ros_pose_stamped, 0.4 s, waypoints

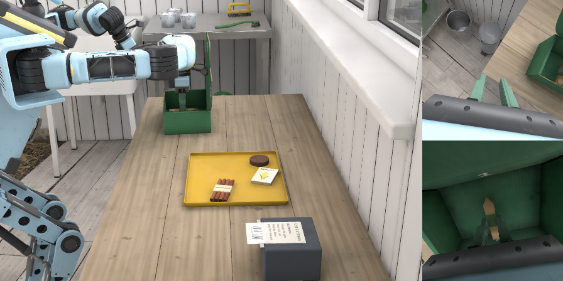R 568 -128 48, -1 0 -100, -43 -90 1, 20. L 537 155 144, 45 -8 -89, -18 -98 -1, 30. Base. Camera -194 -1694 669, 45 80 -40, 87 -50 -3
right_pose: {position: {x: 0.5677, y: -0.1282, z: 0.0484}, orientation: {x: 0.975, y: -0.221, z: -0.005, w: 0.002}}
right_gripper: {position: 0.0204}
left_pose: {position: {x: 0.5368, y: 0.1546, z: 0.1438}, orientation: {x: 0.968, y: -0.090, z: 0.233, w: 0.017}}
left_gripper: {position: 0.0304}
base: {forward: 0.0000, left: 0.0000, turn_left: 0.000}

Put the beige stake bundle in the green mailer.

right_pose: {position: {x: 0.5676, y: -0.1294, z: 0.0203}, orientation: {x: 0.975, y: -0.220, z: -0.004, w: 0.001}}
right_gripper: {position: 0.0181}
left_pose: {position: {x: 0.5369, y: 0.1549, z: 0.1436}, orientation: {x: 0.968, y: -0.090, z: 0.233, w: 0.018}}
base: {forward: 0.0000, left: 0.0001, turn_left: 0.000}
